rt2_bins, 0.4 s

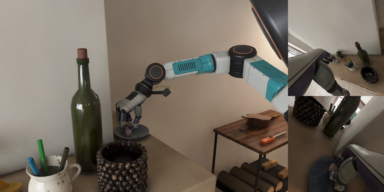R 552 -318 25, 9 9 -99, 69 71 13, 5, tips 15 30 121, 16 64 122, 6 35 83, -9 31 76, -17 31 67. L 446 40 470, 0 0 -100, -100 0 0, 93, tips 15 10 122, 21 -103 119, 4 -105 123, -13 -106 119, -28 -102 98. Camera 328 556 450, 18 -93 -32, -98 -19 0

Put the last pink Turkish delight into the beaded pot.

0 122 130 157 127 129 129 255 128 129 128 128 127 128 128 126 123 128 127 124 128 127 124 128 128 128 128 128 128 0 128 128 128 128 128 128 128 128 128 128 128 128 128 128 128
